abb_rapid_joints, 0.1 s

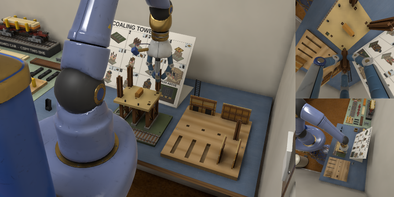R joints 0 28 -3 110 2 42 -19, 494 -16 178, 0 0 -100, 97 26 0, 15, tips 0 -15 146, 12 8 147, -15 8 147. Torso joints 573. Base. Camera -407 -372 733, 76 33 -56, 41 -91 1
MoveAbsJ [-0.4,28.1,-3.2,110.2,2.4,41.5,-19.1], vmax, fine, tool0;
g_MoveTo 14.7;
Set_thumb [0.0,-15.0,146.2];
Set_index [12.3,7.6,146.6];
Set_middle [-14.6,7.8,146.6];
Set_torso [572.8];
Set_base [0.0,0.0,0.0];

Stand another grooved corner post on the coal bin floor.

MoveAbsJ [-0.3,28.8,-3.2,110.1,2.5,41.2,-19.2], vmax, fine, tool0;
g_MoveTo 0.3;
Set_thumb [0.0,-9.5,144.2];
Set_index [3.7,4.1,142.6];
Set_middle [-5.9,3.4,142.7];
